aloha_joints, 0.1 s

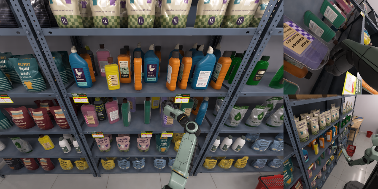R joints 31 29 91 72 -59 -147, 802 -213 1017, 97 -23 4, 23 97 0, 25, tips 20 33 149, 32 77 150, 8 77 150, -13 52 67. Torso joints 509. Base. Head 0 31. Camera 122 0 1512, 85 0 -52, 0 -100 0
[0.540, 0.513, 1.588, 1.263, -1.032, -2.560, 0.21, 0.020, 0.033, 0.149, 0.032, 0.077, 0.150, 0.008, 0.077, 0.150, -0.013, 0.052, 0.067, 0.509, 0.000, 0.000, 0.000, 0.000, 0.550]

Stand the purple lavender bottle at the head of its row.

[0.543, 0.511, 1.579, 1.275, -1.040, -2.575, 0.09, 0.018, 0.048, 0.144, 0.030, 0.070, 0.148, 0.008, 0.070, 0.147, -0.013, 0.052, 0.067, 0.510, 0.000, 0.000, 0.000, -0.001, 0.550]
